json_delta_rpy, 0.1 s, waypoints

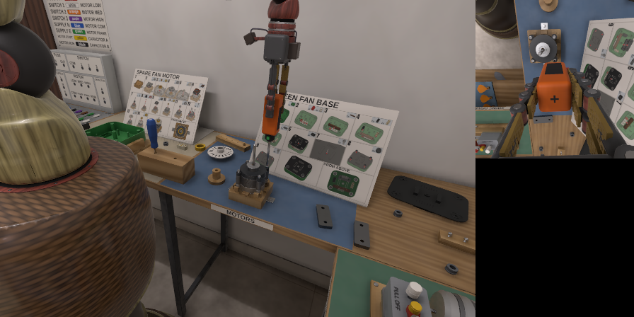R 412 -365 282, 0 1 -100, 100 -9 -1, 41. Base. Camera -242 -489 484, 83 28 -48, 33 -94 3

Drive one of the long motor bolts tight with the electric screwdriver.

{"arm": {"position": {"x": 0.0, "y": 0.0, "z": -6.0}, "rotation": {"roll": -0.6, "pitch": -0.1, "yaw": 0.0}, "grip": 0.24}, "base": {"forward": 0.7, "left": -0.1, "turn_left": 0.0}}
